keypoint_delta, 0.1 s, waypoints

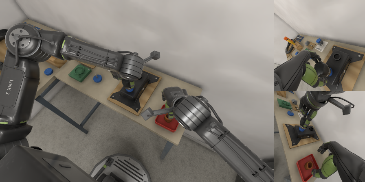R 77 516 233, 0 100 1, -7 -1 100, 62, tips 15 8 124, 24 85 126, 7 85 125, -10 40 66, -21 39 59. L -85 524 376, 0 100 0, 53 0 -85, 61, tips 15 -9 124, 24 -85 125, 6 -85 126, -10 -40 66, -22 -39 60. Base. Camera 664, -7 85 51, 100 8 0

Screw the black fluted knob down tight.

R500499500499501496499500505t500499500i500500500m499501500r500500500l500500500 L501500499542499558458499443t500500500i500500500m500500500r500500500l500500500 B500500500
